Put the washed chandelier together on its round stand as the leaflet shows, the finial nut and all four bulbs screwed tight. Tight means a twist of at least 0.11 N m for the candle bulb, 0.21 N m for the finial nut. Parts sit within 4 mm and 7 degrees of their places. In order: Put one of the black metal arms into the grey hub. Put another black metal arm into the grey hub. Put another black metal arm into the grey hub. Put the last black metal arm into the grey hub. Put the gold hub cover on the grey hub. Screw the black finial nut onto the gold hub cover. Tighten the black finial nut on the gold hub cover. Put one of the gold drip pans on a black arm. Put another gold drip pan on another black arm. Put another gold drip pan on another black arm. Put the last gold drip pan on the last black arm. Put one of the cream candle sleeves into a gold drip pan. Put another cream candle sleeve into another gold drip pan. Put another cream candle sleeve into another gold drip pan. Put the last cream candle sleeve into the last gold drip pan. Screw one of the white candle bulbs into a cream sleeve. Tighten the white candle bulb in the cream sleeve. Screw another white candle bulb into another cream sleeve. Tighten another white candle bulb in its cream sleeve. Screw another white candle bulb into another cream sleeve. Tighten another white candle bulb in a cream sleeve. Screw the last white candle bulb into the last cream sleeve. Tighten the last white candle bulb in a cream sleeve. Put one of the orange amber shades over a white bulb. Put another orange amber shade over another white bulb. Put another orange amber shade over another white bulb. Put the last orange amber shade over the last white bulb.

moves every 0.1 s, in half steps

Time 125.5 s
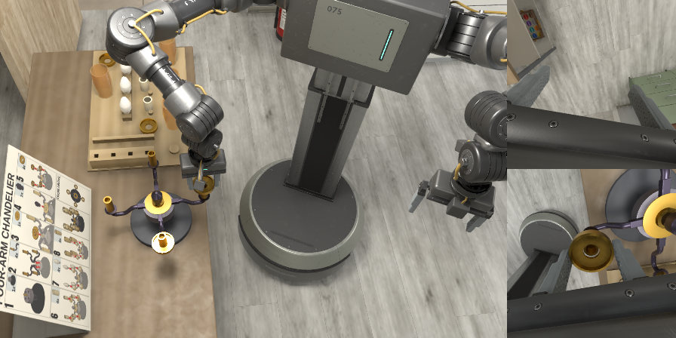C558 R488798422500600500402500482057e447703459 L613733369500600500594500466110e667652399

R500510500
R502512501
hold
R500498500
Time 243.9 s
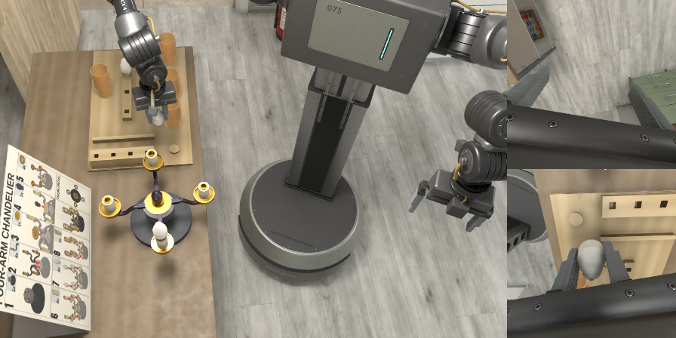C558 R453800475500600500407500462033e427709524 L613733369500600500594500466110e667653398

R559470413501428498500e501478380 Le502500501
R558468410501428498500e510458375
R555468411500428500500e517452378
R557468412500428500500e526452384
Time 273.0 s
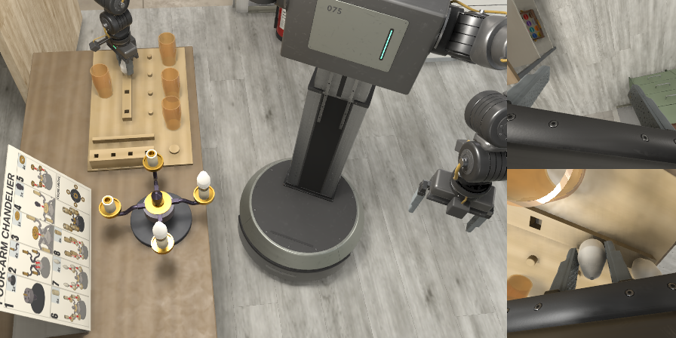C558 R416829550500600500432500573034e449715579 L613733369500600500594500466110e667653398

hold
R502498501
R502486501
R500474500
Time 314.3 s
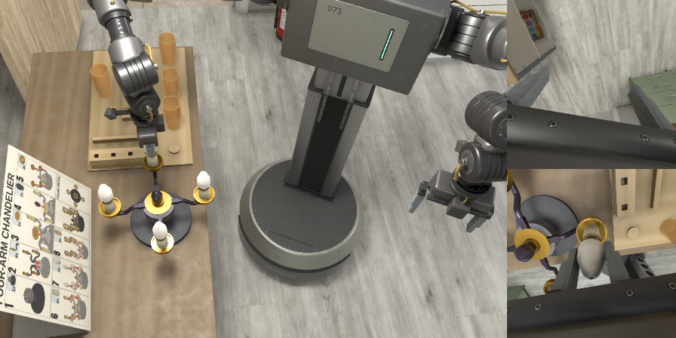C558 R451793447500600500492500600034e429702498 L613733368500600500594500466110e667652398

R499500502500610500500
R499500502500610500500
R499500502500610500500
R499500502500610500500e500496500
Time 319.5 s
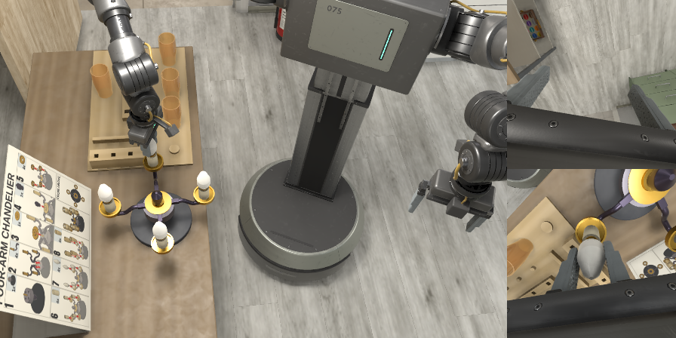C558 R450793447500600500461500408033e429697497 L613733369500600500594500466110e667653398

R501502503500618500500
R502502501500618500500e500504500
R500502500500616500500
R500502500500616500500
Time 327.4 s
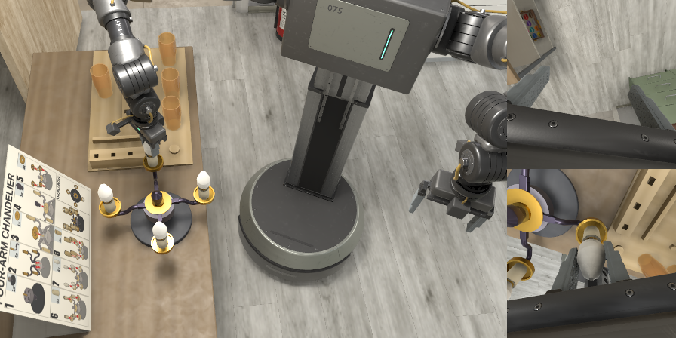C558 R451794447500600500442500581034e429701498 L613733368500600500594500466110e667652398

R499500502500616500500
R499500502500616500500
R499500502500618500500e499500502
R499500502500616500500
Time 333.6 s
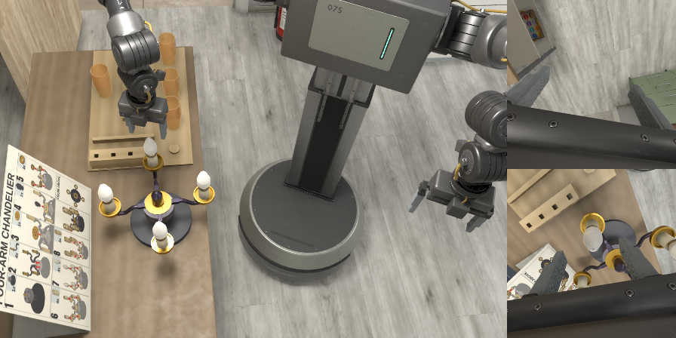C558 R451777450500600500598500482074e429689503 L614733368500600500594500466110e667652398

R511542584500486500500
R512562586501484498500
R513566589503482499500
R514562592502482501500
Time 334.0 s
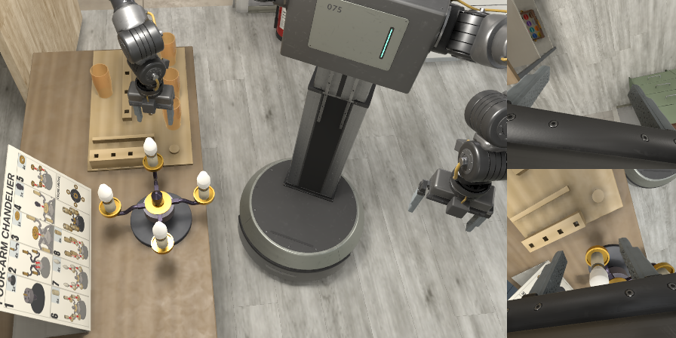C558 R453788467500600500600500493074e427696517 L613733369500600500594500466110e667652398

R517556593500484500500
R518552596500484500500
R516544601500482500500
R514538601500484500500
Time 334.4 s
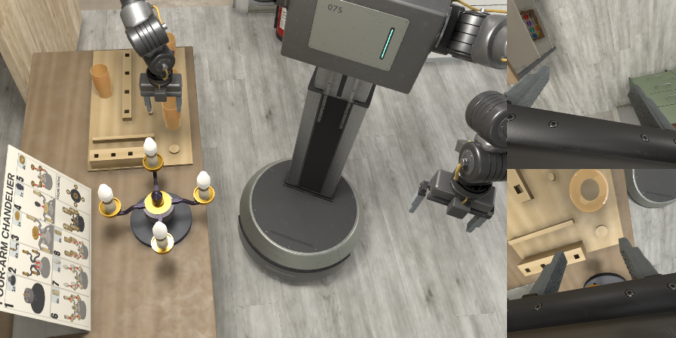C558 R456798487500600500600500505074e428705534 L614733368500600500594500466110e667652398

R512534586500488500500
R511532564500490500500
R506534536
R502536514
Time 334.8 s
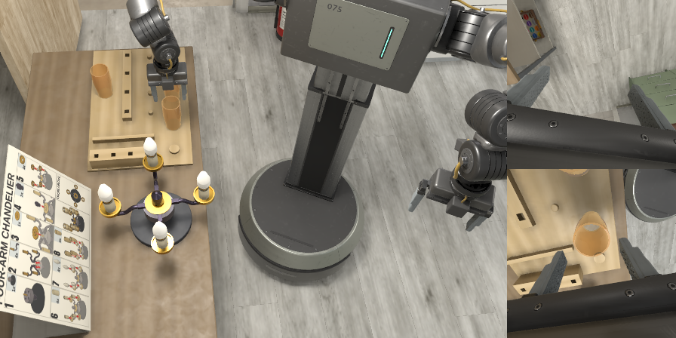C558 R459806501500600500599500513074e431709548 L613732369500600500594500466110e667652398

R499524502
hold
R499500502
hold
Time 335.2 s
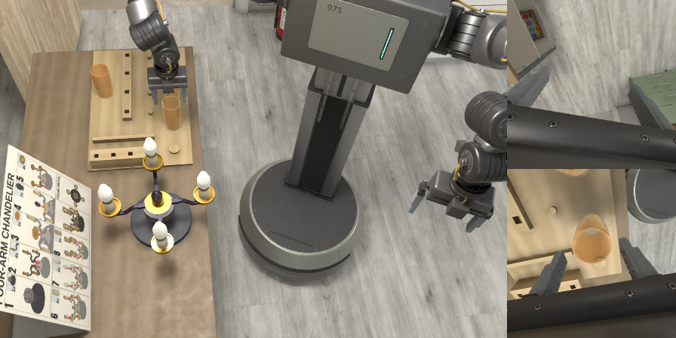C558 R458809501500600500599500512074e431709547 L613733368500600500594500466110e667652398

R502502501
R501524498
R501546498
R500550500
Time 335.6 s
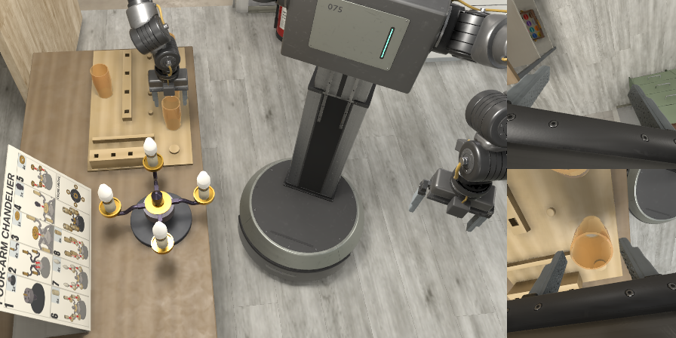C558 R459813501500600500599500512074e430710544 L614733369500600500594500466110e667652398

R500540500
R501522503
hold
R502498501
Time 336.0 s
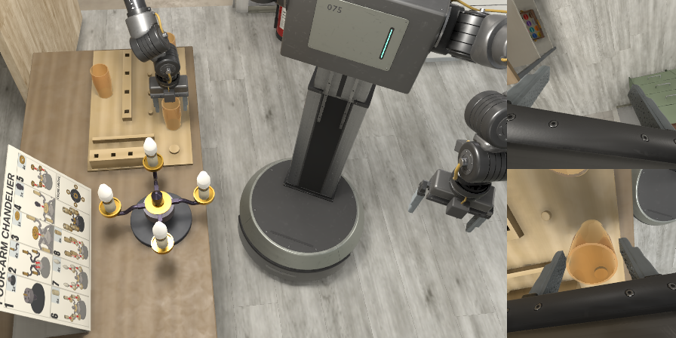C558 R458819502500600500599500512074e429710541 L613733369500600500594500466110e667652398

R501498498500500500477
hold
hold
hold
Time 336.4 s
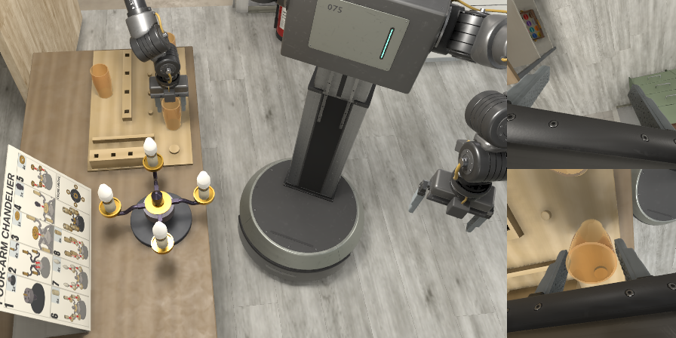C558 R459819501500600500599500512057e429710540 L613733368500600500594500466110e667652398

hold
hold
R500496500
R500482500
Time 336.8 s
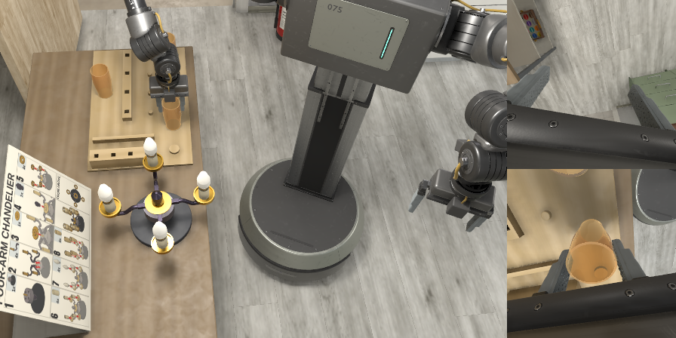C558 R459819501500600500599500512056e429710541 L613733369500600500594500466110e667652398

R500468500
R502458501
R502460501
R500474500
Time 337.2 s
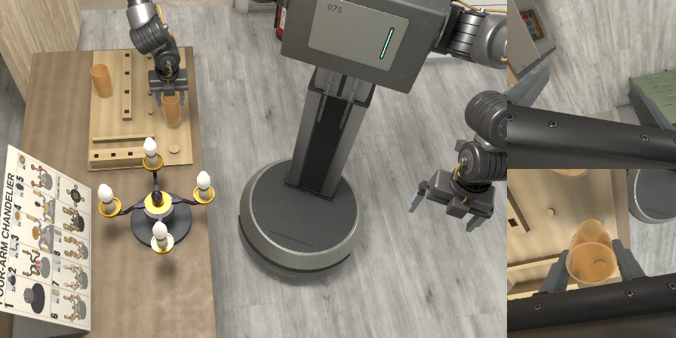C558 R459811501500600500599500512056e431710546 L613733369500600500594500466110e667652398

hold
hold
hold
hold
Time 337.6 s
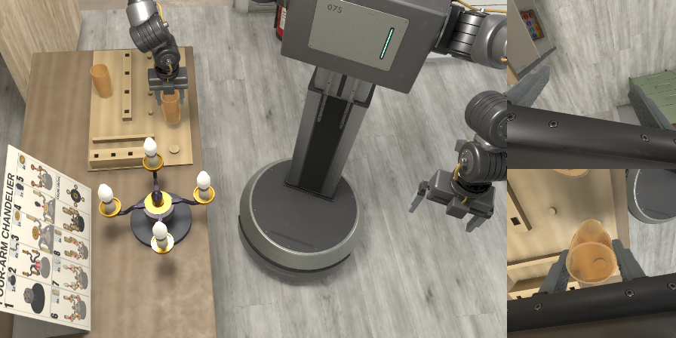C558 R458810501500600500599500512056e431709546 L613733368500600500594500466110e667652398

hold
hold
R502498501
hold
hold
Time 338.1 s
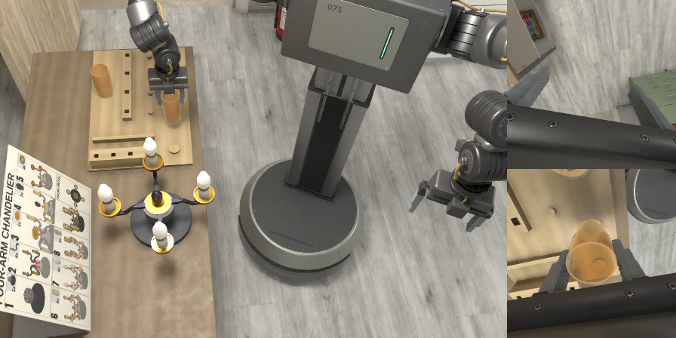C558 R459810501500600500599500512056e431709546 L613733369500600500594500466110e667652398

hold
R507484475
R515468447
R521452419e479490410
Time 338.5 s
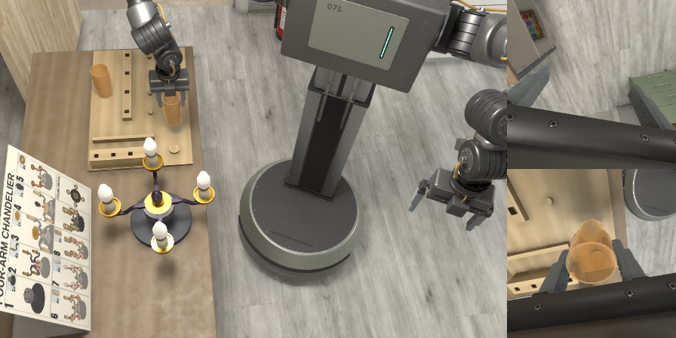C558 R460806495500600500599500512056e429709540 L613732369500600500594500466110e667652398

R525446406e480486392
R525442400e486476380
R522440398
R518438401
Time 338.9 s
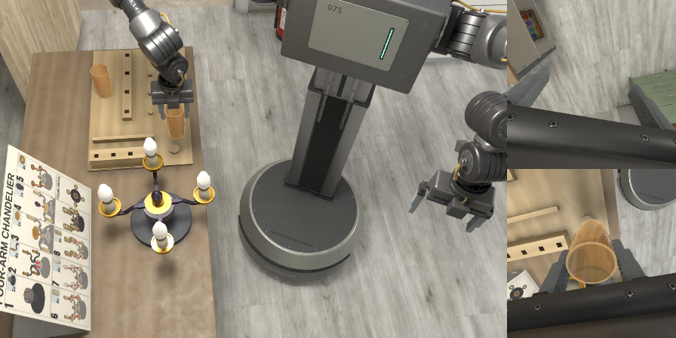C558 R465794474500600500599500512056e427704517 L613733368500600500594500466110e667652398

R518440403e510454399
R514440401e517440404
R513440398e523438410
R510440399e527438420
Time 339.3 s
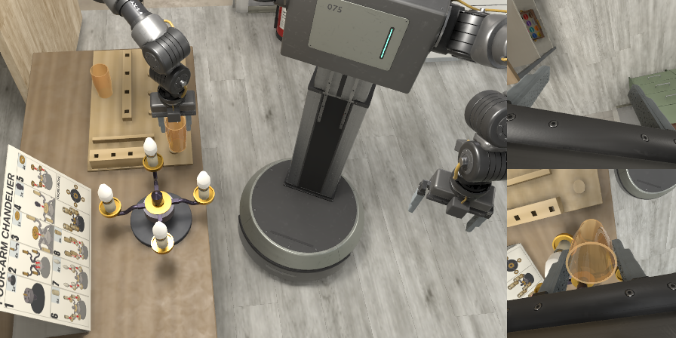C558 R468781454500600501599500512056e430693498 L613733369500600500594500466110e667652398

R508440400e534434425
R504438399e539434428
R504440399e539444432
R501440400e539456437
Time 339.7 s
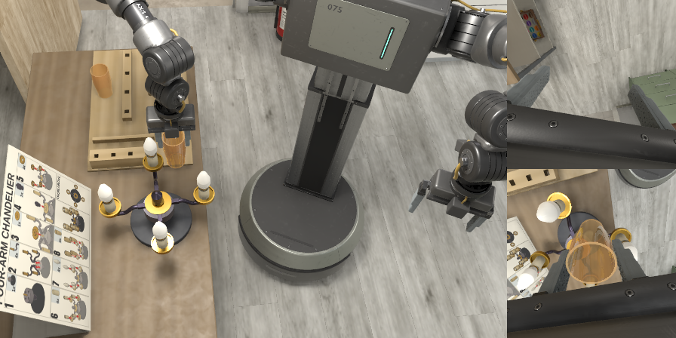C558 R469769433500600501599500512056e437680482 L613733369500600500594500466110e667652398

R499440399e543460438
R497440400e554448439
R494440401e560446439
R491438399e564456437
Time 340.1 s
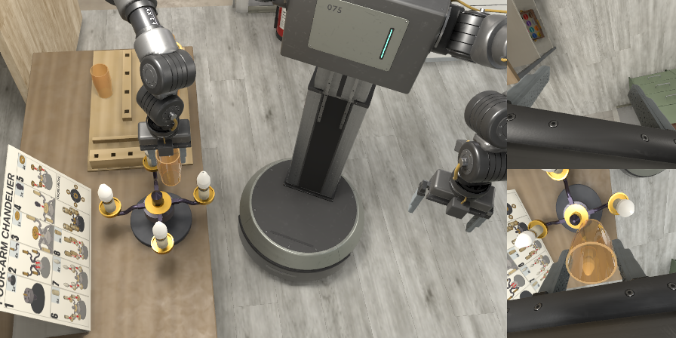C558 R468756412500600501599500512056e448670469 L613733368500600500594500466110e667652398

R488440400
R483442400
R481448401
R482480413
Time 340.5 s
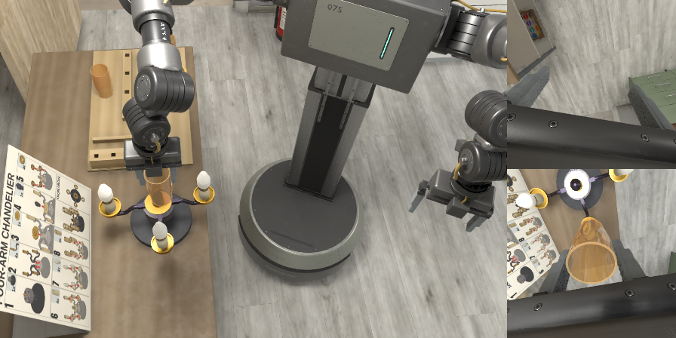C558 R465745392501600501599499512056e463666455 L613733369500600500594500466110e667652398

R487518433
R491552461
R493572486
R495584502
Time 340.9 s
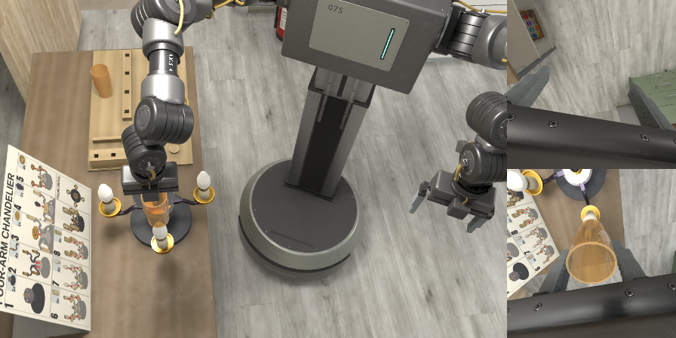C558 R463756384500600501599500512056e469673446 L614733368500600500594500466110e667652398

R496584505
R498582504
R503580499
R503578499
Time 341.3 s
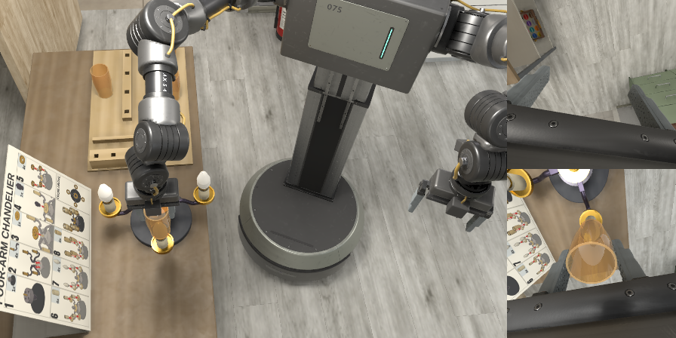C558 R463773385500600500599500512056e466684444 L613733369500600500594500466110e667652398

R500578500
R499572502
R499560502
R500536500
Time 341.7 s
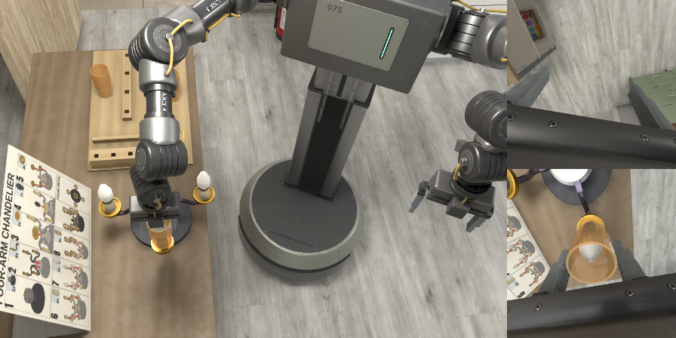C558 R463787385500600501599500512056e465694443 L613733369500600500594500466110e667652398

hold
hold
R502498501
hold
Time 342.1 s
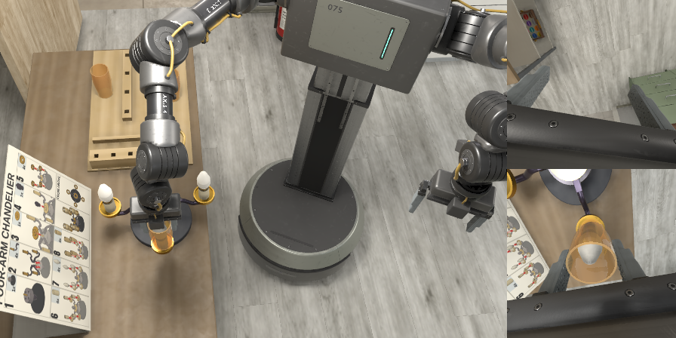C558 R463788385500600500599500512056e465695442 L614733368500600500594500466110e667652398

R499504502
R497508501
R497510501
R500508500
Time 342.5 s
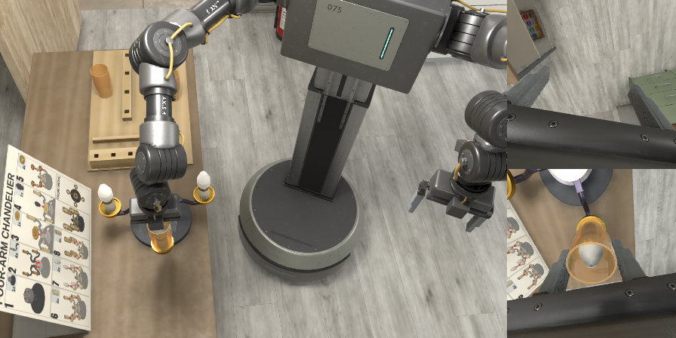C558 R463789385500600500599500512056e465696442 L613733368500600500594500466110e667652398

R502508501
R502508501
R500508500
R500508500
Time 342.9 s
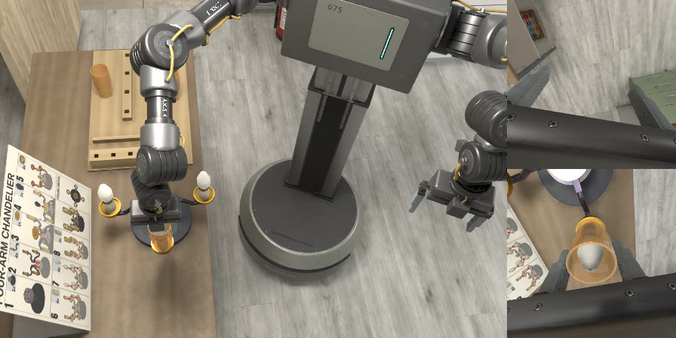C558 R463791385500600500599500512056e465697442 L613733369500600500594500466110e667652398

hold
hold
hold
R499500502500500500516
hold
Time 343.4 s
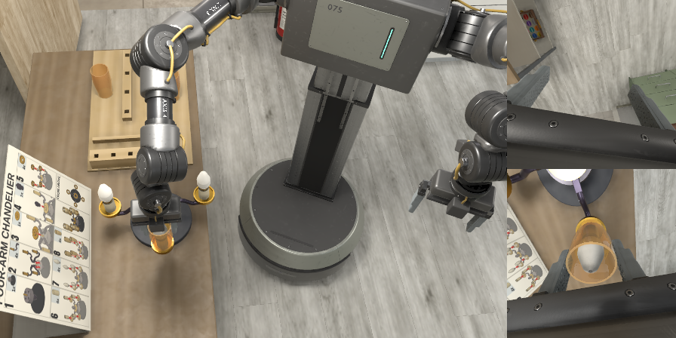C558 R463792385500600500599500512063e465698442 L613733368500600500594500466110e667652398

hold
R500500500
R500484500
R500456500
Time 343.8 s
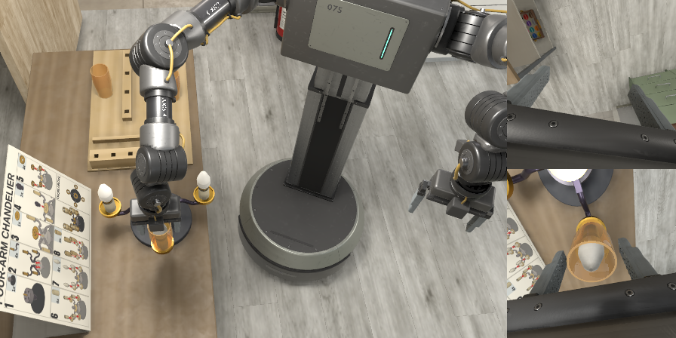C558 R463790385500600500599500512072e465697442 L613733368500600500594500466110e667652398

R499422502
R498400504
R488394517500500500503
R472400533e476430539
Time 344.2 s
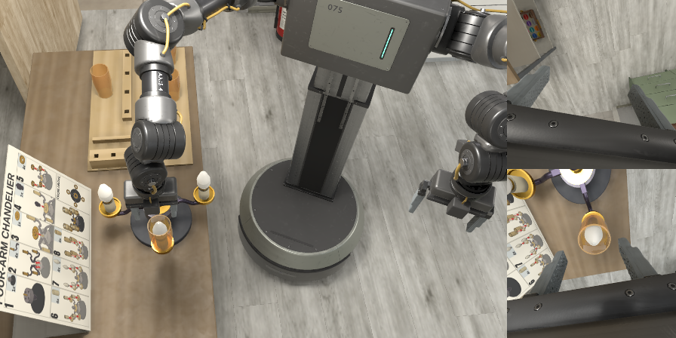C558 R461770387500600500599500512072e463686446 L614733368500600500594500466110e667652398

R453430556e458442555
R437470572
R425504583
R425528585
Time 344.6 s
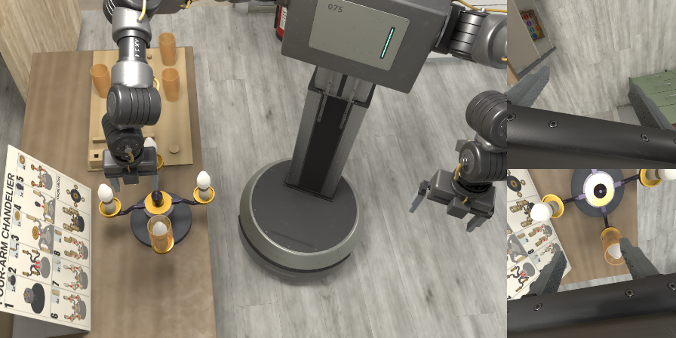C558 R448765402500600500599500512075e452678459 L613733369500600500594500466110e667652398

R432540583
R438544584
R445544589e449518580
R450542596
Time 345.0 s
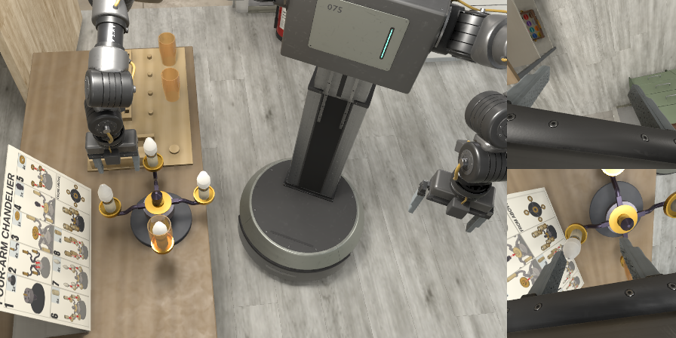C558 R436774420500600500599500512075e440683475 L613733368500600500594500466110e667652398

R457540599
R462540604
R472540606
R480538607e467542602
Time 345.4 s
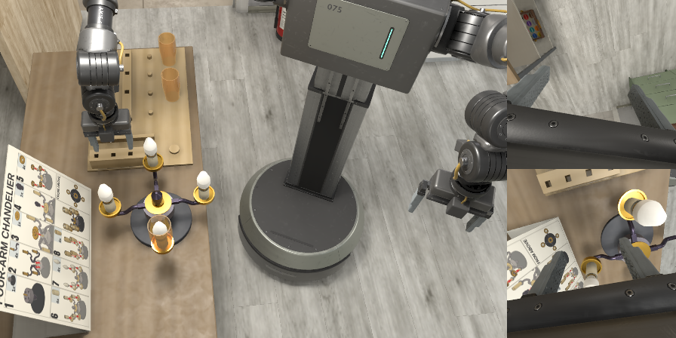C558 R429782441500600500599500512075e431688495 L613733369500600500594500466110e667652398

R486536608e474538607
R490534610
R496534610
R499534609500498500500
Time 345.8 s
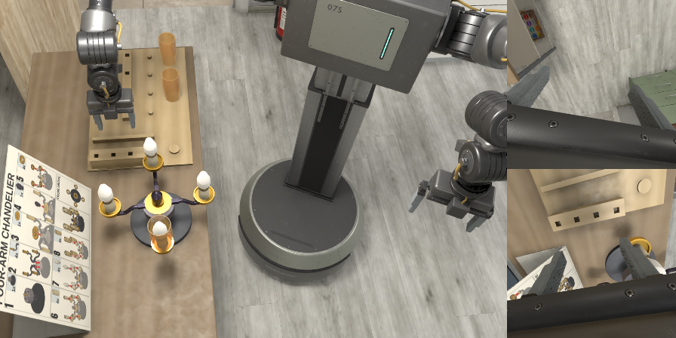C558 R427789464500600500599500512075e427696517 L613733369500600500594500466110e667652398

R504534609
R510532610
R521528610
R530526610
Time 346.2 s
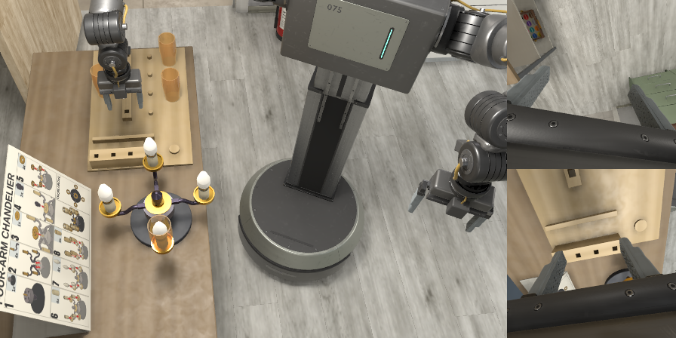C558 R430796486500600500599500513075e429705540 L613733369500600500594500466110e667652398

R537522607e534530605 Le500500500
R546518602e535506597
R554514603e540486592
R562512596e544484588
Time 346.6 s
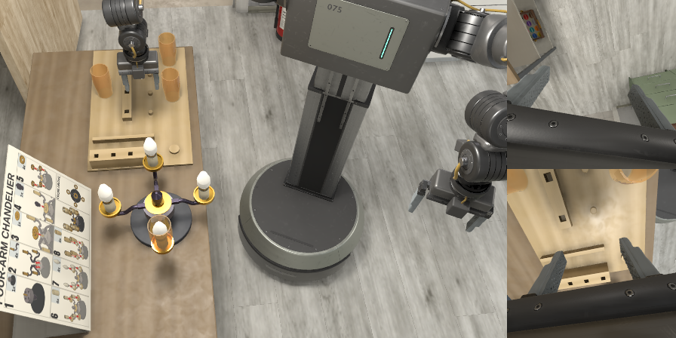C558 R440799508499600500599501513075e437708561 L613733369500600500594500466110e667652398

R566510593e549488586
R567510594e557490587
R562514587e560496582
R551520571
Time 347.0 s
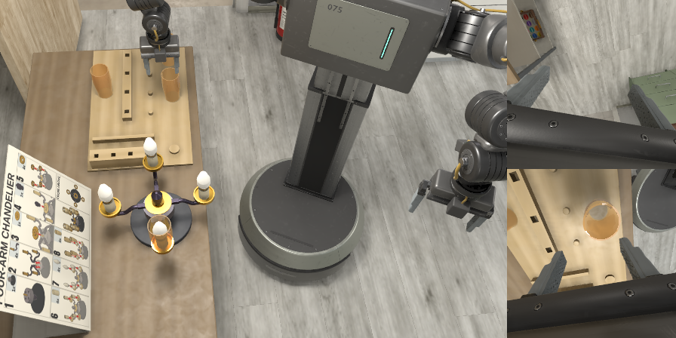C558 R453802526499600500599501513075e448706579 L613732369500600500594500466110e667652398

R536528547
R519536526
R505530509
R499516502
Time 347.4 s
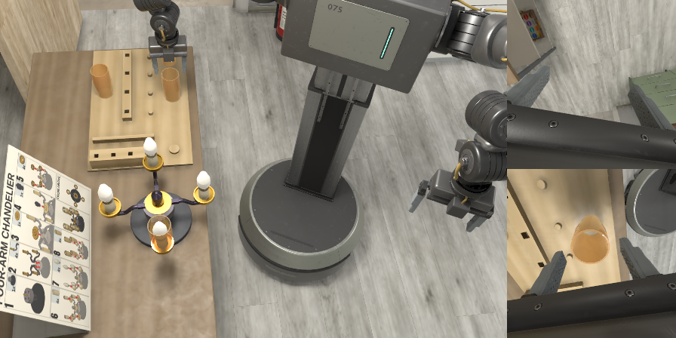C558 R456808531500600500599500513075e452707583 L613733369500600500594500466110e667652398

hold
hold
hold
R501524498
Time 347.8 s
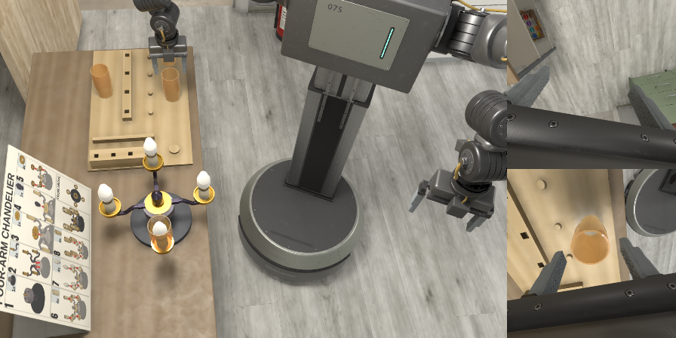C558 R456809531500600500599500513075e452707583 L613733369500600500594500466110e667652398

R497550497e488524488
R495554496e486526483
R496542498e491520487
R500522500
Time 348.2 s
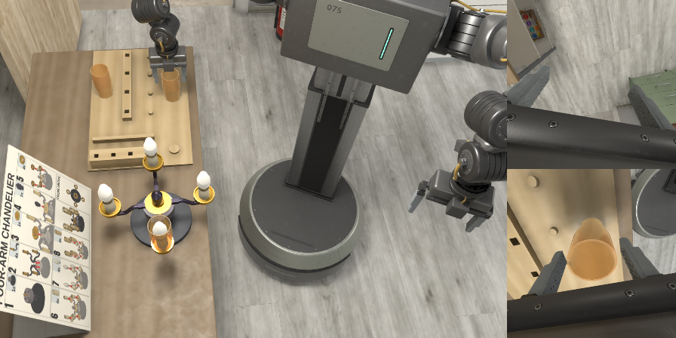C558 R455819530500600500599500513075e450712580 L613733368500600500594500466110e667652398

hold
hold
R502498501500498500475
hold
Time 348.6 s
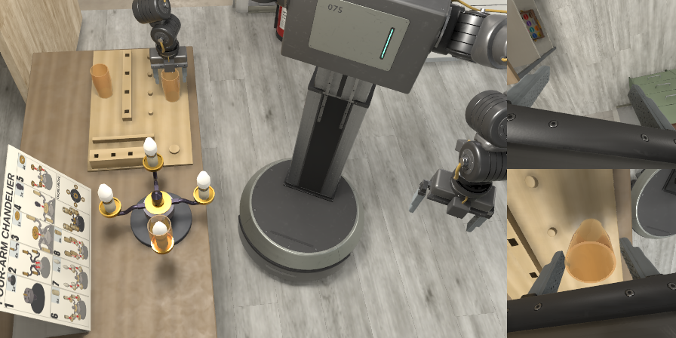C558 R456819530500600500599500514074e450712580 L614733369500600500594500466110e667652398

hold
hold
hold
hold
R500498500
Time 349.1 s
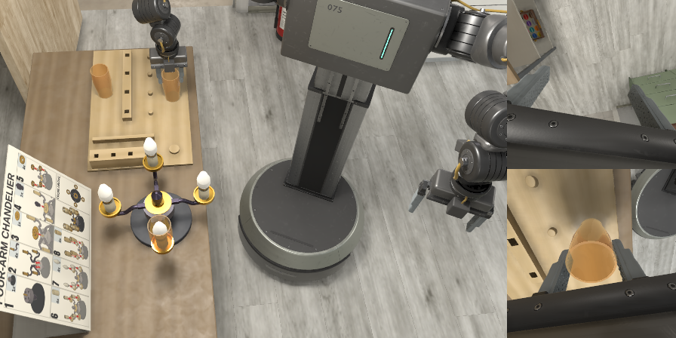C558 R456819530500600500599500514056e450712580 L613733369500600500594500466110e667652398

R500484500
R500466500
R500458500
R500460500
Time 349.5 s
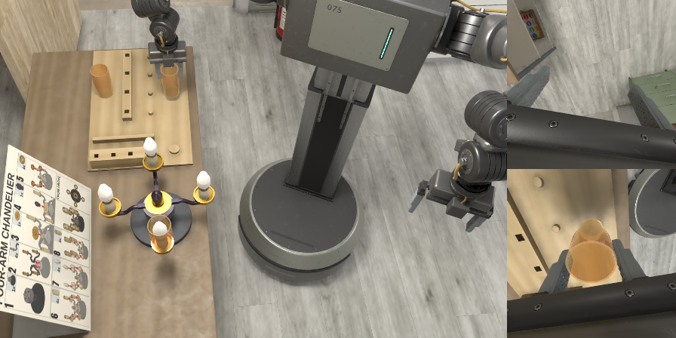C558 R456812530500600500599500514056e451709582 L613733369500600500594500466110e667652398

R502474501
hold
hold
hold
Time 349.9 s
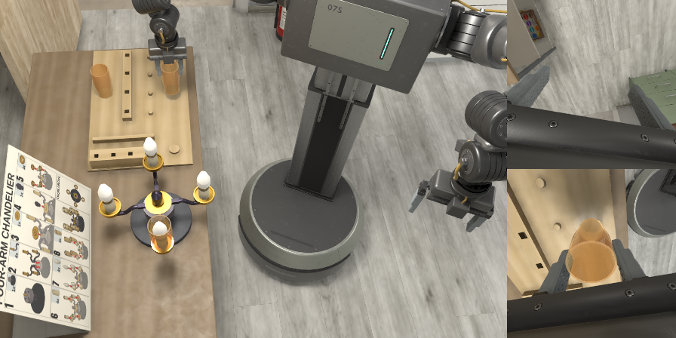C558 R456810530500600500599500514056e451708582 L613733369500600500594500466110e667652398

hold
hold
R501500498
R499500497
hold
